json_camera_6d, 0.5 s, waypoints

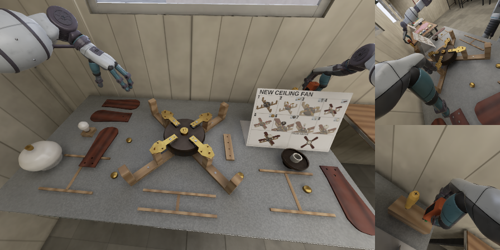R 695 -199 758, 3 67 75, 1 -75 67, 36, tips 22 28 153, 33 84 154, 9 86 155. L -341 -183 622, 1 66 75, -98 -14 13, 119, tips 22 14 152, 30 -128 154, 5 -129 154. Base. Camera 620, 0 -67 -75
{"right": {"position": [0.695, -0.199, 0.758], "rotation": [-0.999, 0.014, 0.031, 0.010, -0.746, 0.666], "gripper": 0.036, "thumb": [0.022, 0.028, 0.153], "index": [0.033, 0.084, 0.154], "middle": [0.009, 0.086, 0.155]}, "left": {"position": [-0.341, -0.183, 0.622], "rotation": [-0.186, 0.737, -0.649, -0.982, -0.136, 0.128], "gripper": 0.119, "thumb": [0.022, 0.014, 0.152], "index": [0.030, -0.128, 0.154], "middle": [0.005, -0.129, 0.154]}, "base": [0.000, 0.000, 0.000]}

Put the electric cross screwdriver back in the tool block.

{"right": {"position": [0.696, -0.198, 0.760], "rotation": [-0.999, 0.014, 0.032, 0.010, -0.748, 0.663], "gripper": 0.038, "thumb": [0.022, 0.027, 0.153], "index": [0.033, 0.085, 0.154], "middle": [0.009, 0.087, 0.155]}, "left": {"position": [-0.360, -0.183, 0.664], "rotation": [0.054, 0.749, -0.660, -0.999, 0.046, -0.029], "gripper": 0.101, "thumb": [0.022, 0.003, 0.153], "index": [0.030, -0.117, 0.154], "middle": [0.005, -0.117, 0.154]}, "base": [0.000, 0.000, 0.000]}
